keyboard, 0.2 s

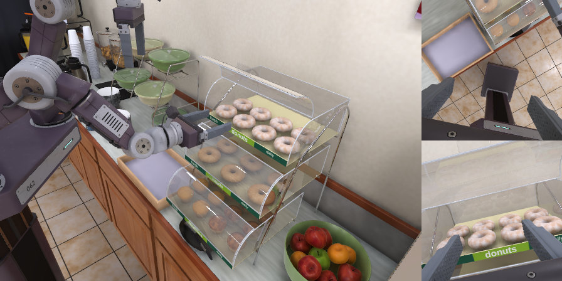R 30 427 747, 76 7 64, 65 0 -76, 90. L -221 278 859, 0 100 0, -9 0 -100, 110. Camera 1866, 2 56 83, 100 -3 0

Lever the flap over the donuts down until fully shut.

R> d10 r46 w8
